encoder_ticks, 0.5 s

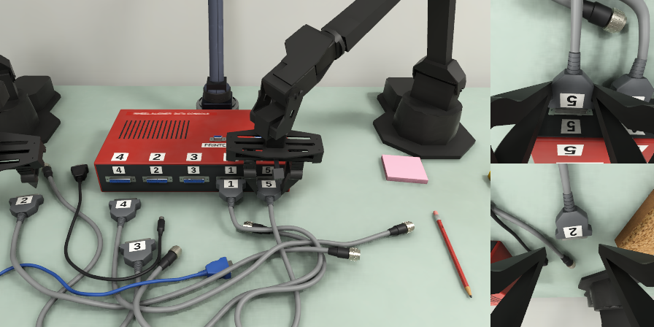R joints 25 15 108 8 85 -165, 316 -320 63, -46 -6 -88, 13 -99 0, 57. L joints 53 26 90 9 69 -131, 303 103 43, -16 -3 -99, 0 -100 3, 40. Camera 833 50 480, -81 2 -59, 1 100 1
2331,2213,3274,2139,3010,165,57,2648,2340,3070,2147,2832,561,40

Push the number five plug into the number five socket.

2331,2213,3274,2139,3010,165,57,2655,2337,3074,2147,2835,559,36
